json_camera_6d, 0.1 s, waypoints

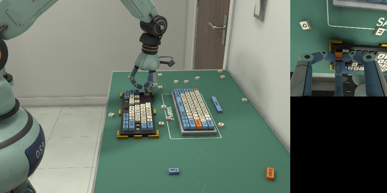R -5 -29 1200, -14 90 42, -40 34 -85, 18, tips 0 -19 133, 14 9 133, -13 8 132. Base. Camera 540, 0 -90 -43
{"arm": {"position": [-0.005, -0.029, 1.200], "rotation": [0.904, 0.288, -0.316, -0.404, 0.336, -0.851], "gripper": 0.018, "thumb": [0.000, -0.019, 0.133], "index": [0.014, 0.009, 0.133], "middle": [-0.013, 0.008, 0.132]}, "base": [0.000, 0.000, 0.000]}

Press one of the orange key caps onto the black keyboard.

{"arm": {"position": [-0.005, -0.026, 1.201], "rotation": [0.910, 0.281, -0.304, -0.390, 0.339, -0.856], "gripper": 0.015, "thumb": [0.000, -0.017, 0.132], "index": [0.013, 0.007, 0.132], "middle": [-0.012, 0.007, 0.132]}, "base": [0.000, 0.000, 0.000]}
